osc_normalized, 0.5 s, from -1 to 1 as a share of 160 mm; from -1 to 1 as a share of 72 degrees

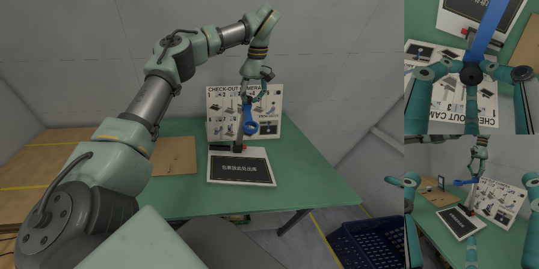R 536 -175 346, 8 99 9, 94 -4 -35, 142, tips 0 -82 147, 71 41 147, -71 41 147. L 611 267 314, 0 -2 -100, -100 6 0, 27, tips 0 21 146, 18 -11 146, -19 -11 145. Base. Head 41 41. Camera 91 55 597, 57 49 -66, 65 -76 0

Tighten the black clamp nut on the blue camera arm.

[0.000, 0.000, 0.000, 0.000, 0.000, 0.000, -1.00, 0.000, 0.000, 0.000, 0.000, 0.000, 0.000, 0.000, 0.000, 0.000, -0.001, 0.003, 0.001, -0.003, -0.016, -0.789, 0.82, 0.000, 0.005, 0.005, 0.005, -0.005, 0.011, -0.005, -0.003, 0.008, 0.000, 0.000, 0.000, 0.000, 0.000]
